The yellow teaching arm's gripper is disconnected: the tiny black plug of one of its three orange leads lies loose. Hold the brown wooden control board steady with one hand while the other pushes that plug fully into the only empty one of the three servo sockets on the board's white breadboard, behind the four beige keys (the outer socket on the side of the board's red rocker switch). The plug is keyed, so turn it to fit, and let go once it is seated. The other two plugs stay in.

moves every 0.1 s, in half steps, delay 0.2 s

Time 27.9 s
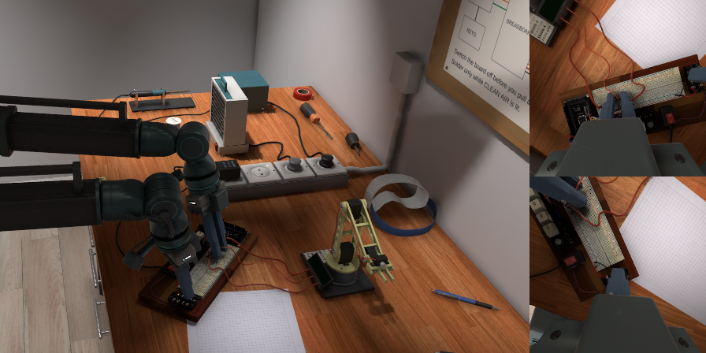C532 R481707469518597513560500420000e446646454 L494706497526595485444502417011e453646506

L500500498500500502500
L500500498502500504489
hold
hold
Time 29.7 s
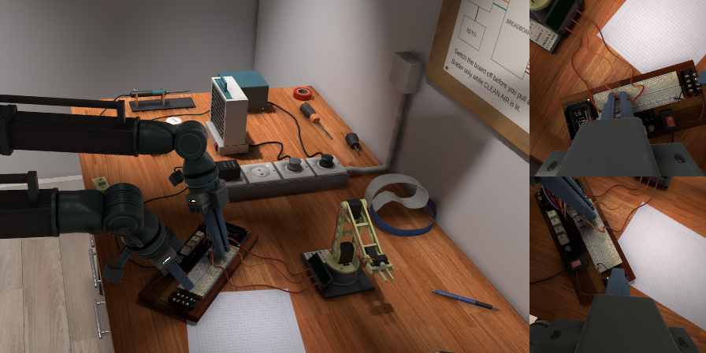C532 R481698469546582534560500420000e428646442 L496703496536590476444500417007e449646511

R514480519507470491514 L504464500486498477500
R518486526501466492500 L502470500487500483500
R518490528497466492500 L500476500491504487500
R518492528495466492500 L500480500495514490500
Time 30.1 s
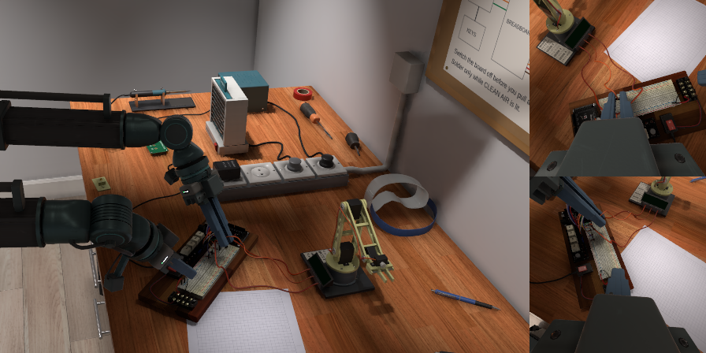C532 R484694472545576547573500431000e432646438 L498697497549581468444501417007e442646516

R516494525495468492500 L498484500499526490500
R514496521495472494500 L498488500503532490500
R512496519496474496500 L498488500505534490500
R510496519496476496500 L498488500505534488500
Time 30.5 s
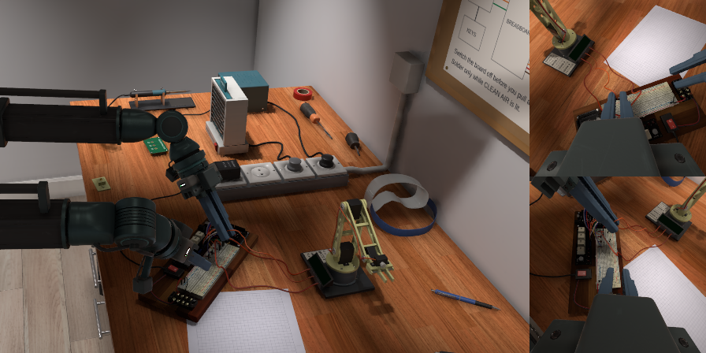C532 R488693478536575555588491453014e440646439 L498694497550576458431505427007e442646521

R510496519497476494500 L498488500505534488500
R512496521497474494500 L498488500505534488500
R514496521497472494500 L498490500505532486500
R514496523497468494500 L498490500505530488500
